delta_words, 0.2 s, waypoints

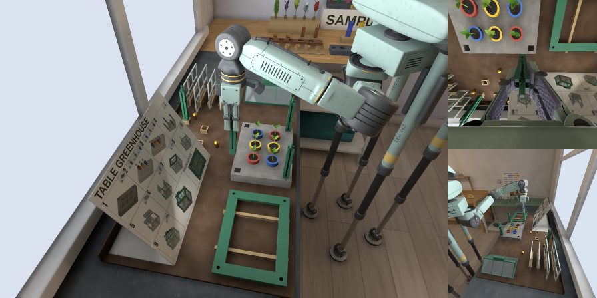R 14 527 667, -1 100 0, -19 0 -98, 19. Base. Camera 750, -2 69 72, 100 2 0

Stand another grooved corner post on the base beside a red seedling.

R right 11 down 2 near 27 tipaway 0 close 19 B500500500
